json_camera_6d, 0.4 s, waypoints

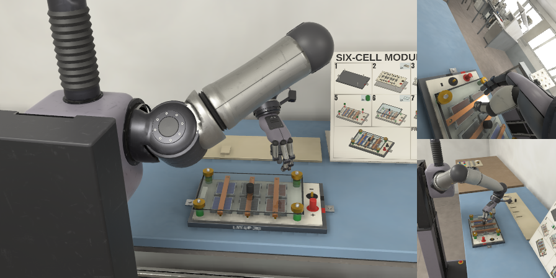R 173 55 1177, 10 91 41, 27 37 -89, 24, tips 12 21 104, 19 58 106, 6 58 105, -8 34 55. Base. Camera 694, -5 -89 -45
{"arm": {"position": [0.173, 0.055, 1.177], "rotation": [0.959, -0.195, 0.206, 0.266, 0.368, -0.891], "gripper": 0.024, "thumb": [0.012, 0.021, 0.104], "index": [0.019, 0.058, 0.106], "middle": [0.006, 0.058, 0.105], "ring": [-0.008, 0.034, 0.055]}, "base": [0.000, 0.000, 0.000]}

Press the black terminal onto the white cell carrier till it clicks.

{"arm": {"position": [0.066, 0.015, 1.270], "rotation": [0.558, -0.413, 0.720, 0.824, 0.171, -0.540], "gripper": 0.024, "thumb": [0.012, 0.021, 0.104], "index": [0.019, 0.058, 0.106], "middle": [0.006, 0.058, 0.105], "ring": [-0.008, 0.034, 0.055]}, "base": [0.000, 0.000, 0.000]}
